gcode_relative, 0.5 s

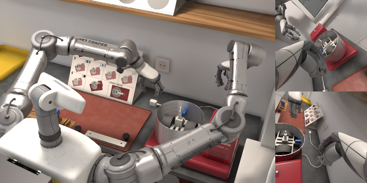R 776 -355 319, 0 0 -100, 53 85 0, 20, tips 16 33 134, 26 69 135, 7 69 135, -11 43 72. L 658 -55 256, 19 2 -98, -6 100 1, 44, tips 14 -21 134, 25 -80 135, 6 -81 135, -11 -44 72. Base. Camera -511 -596 1197, 72 37 -59, 46 -89 1

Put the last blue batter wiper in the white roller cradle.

T2 G91 G1 X-46.7 Y133.4 Z-24.2 A-0.4 B3.3 C0.5 S43.5
